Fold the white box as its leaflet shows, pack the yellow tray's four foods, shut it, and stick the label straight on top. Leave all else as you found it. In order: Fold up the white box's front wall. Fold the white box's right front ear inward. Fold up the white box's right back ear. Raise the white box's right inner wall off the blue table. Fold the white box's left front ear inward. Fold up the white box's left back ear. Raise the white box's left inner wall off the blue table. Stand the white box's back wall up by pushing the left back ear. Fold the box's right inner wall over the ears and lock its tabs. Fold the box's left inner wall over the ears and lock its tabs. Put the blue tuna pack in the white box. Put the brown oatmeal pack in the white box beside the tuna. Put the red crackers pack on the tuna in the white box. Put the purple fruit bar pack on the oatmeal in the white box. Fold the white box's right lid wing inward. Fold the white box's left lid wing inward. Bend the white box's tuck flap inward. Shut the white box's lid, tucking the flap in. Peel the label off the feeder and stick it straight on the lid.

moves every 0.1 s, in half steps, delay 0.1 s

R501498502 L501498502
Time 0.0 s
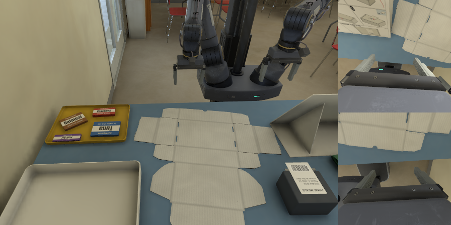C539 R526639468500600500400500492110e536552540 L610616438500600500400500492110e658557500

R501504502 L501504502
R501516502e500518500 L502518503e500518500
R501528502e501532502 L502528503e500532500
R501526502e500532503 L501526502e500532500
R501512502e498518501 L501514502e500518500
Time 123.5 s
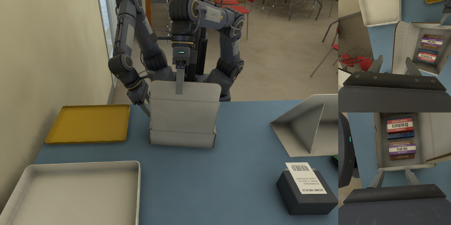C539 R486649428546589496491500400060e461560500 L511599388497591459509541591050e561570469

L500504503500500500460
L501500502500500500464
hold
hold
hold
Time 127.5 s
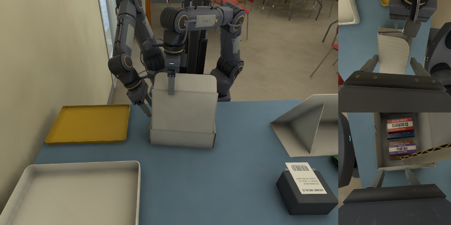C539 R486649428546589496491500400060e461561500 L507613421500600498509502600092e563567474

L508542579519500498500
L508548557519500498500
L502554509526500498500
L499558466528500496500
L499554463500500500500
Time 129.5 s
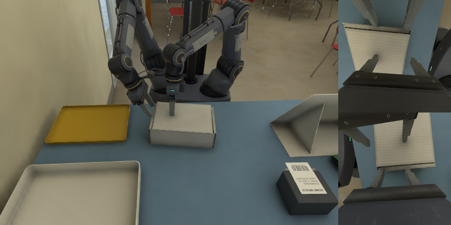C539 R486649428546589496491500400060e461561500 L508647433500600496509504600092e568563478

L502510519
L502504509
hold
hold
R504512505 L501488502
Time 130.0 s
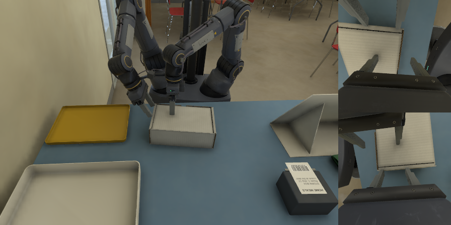C539 R486649428546589496491500400060e461561500 L508649435500600498509502600092e568563478

R504496505 L500472500
R504468505 L500448500e505492514
R498442501500500503494 L510438497499500498460e509488518
R476442486499500508500 L553452474489496493460
R458456469501500514500 L598478444479492486460
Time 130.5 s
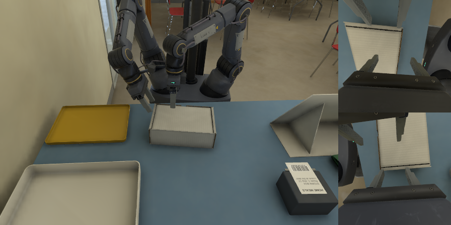C539 R484640427542591496491500400060e462560503 L513637432503600495508505600092e572561482

R458472469502498516500 L621490431474490482500
R467480477501498512500 L627490429471488479500
R484490489499500506494 L624488432473488478463
R495496496 L626488431473488478500
R501500502498500501494 L623488433473488481500
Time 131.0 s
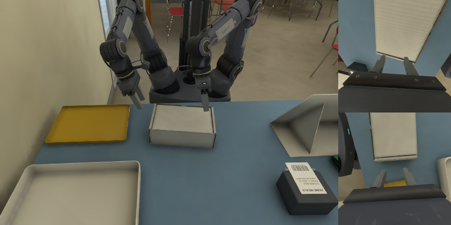C539 R477635422534594497492500400048e463560499 L543634415520595474501526597052e581558486

L623488433473488481500
R501500502500500500494 L623488433473490481500
L624486432473490481500
R501500502500500500494 L624486432473488481500
L619490431471488482500
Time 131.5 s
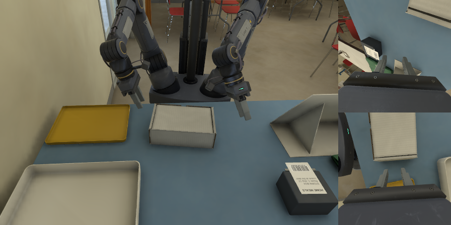C539 R477635422534594497492500400030e463560499 L576631396539581456498549587044e588557487

R501500502500500500494 L616500421467490483500
L604510415465494487500e480512467
R501498502500500500494 L573518428469498493500
R500498503 L548520445476500498500
R500498503500500500494 L522514470486500501500
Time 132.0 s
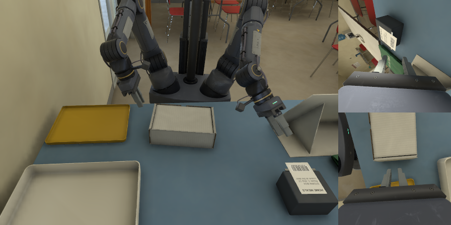C539 R477635422534594497492500400018e463560499 L603634375551560438499572569044e585561479

hold
R501500502500500500496 L497502500
R501500502
R501500502500500500497
L501498502
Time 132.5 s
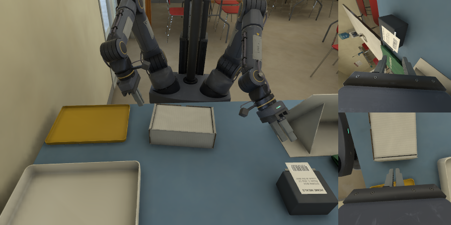C539 R477635422534594497492500400000e463560499 L604635374550559437499574567044e584561478

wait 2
R500498503 L501498504
R501498504
hold
R501498502
hold
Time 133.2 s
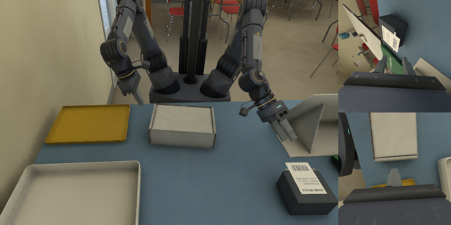C539 R477635422534594497492500400000e463560499 L604635374550559437498574567044e585561478

hold
L505516491483500498500
L510534480468500497500
L510542477463500498500e447524460
L512542476463500501500e472532448
L516540468466500501500e489538440
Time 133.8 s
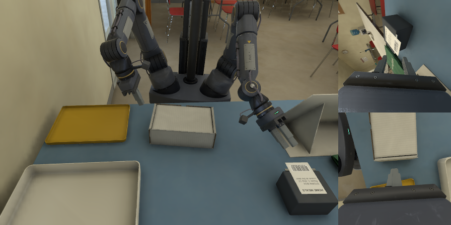C539 R477635422534594497492500400000e463560499 L606642369551543426500587550044e576566470

L519530455478502502500e494540444
L519516453e499532456
L512506470497500500500e500520474
L506500485498500501460
L502498496500500500460
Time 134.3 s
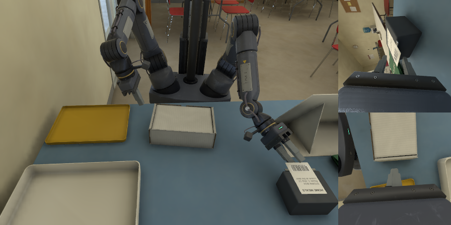C539 R477635422534594497492500400000e463560499 L610648359551533420499593538044e575573461

L501496502500500500460
hold
L501498502500500500470
hold
hold
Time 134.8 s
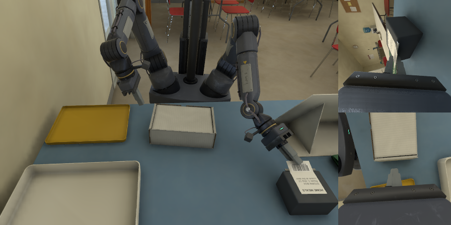C539 R477635422534594497492500400000e463560499 L610648359551533420499593538000e575573461

hold
hold
hold
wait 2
L501492504
L502480506
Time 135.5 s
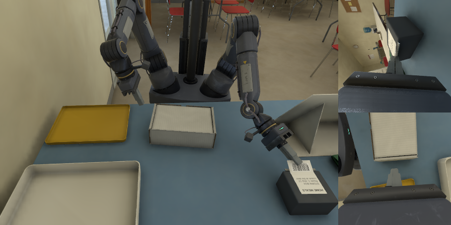C539 R477635422534594497492500400000e463560499 L610647359551533420499593538000e575573461

L501456512
L493436518
L460424523503500500500
L422424530507500499500
L397440544507500499500
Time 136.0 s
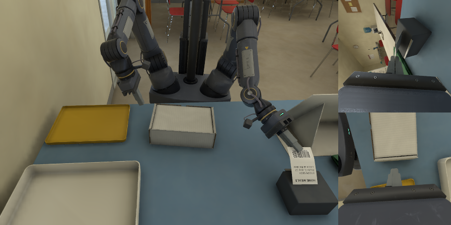C539 R477635422534594497492500400000e463560499 L604633363551534421499592539000e576566470

L393462558506502501500
L391480569
L393490575502504499500
L396496575500504500500
L393496578500504500500
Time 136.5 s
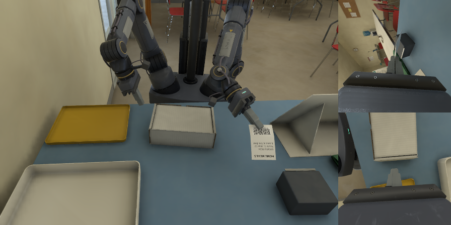C539 R477635422534594497492500400000e463560499 L573625382548537421500590543000e572559487

L392498579
L393498578500502500500e457500536
L395498576500504500500
L395496576
L395496576500502500500
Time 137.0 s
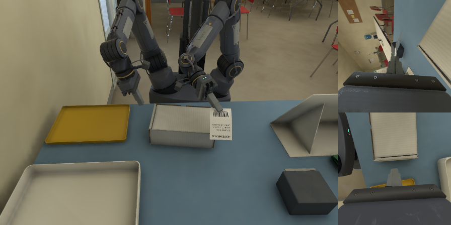C539 R477635422534594497492500400000e463561499 L546625400546537419502590543000e564558495

L393498578500504500500
L398498574498504501500
L401500571498504501500
L423510557
L453518537
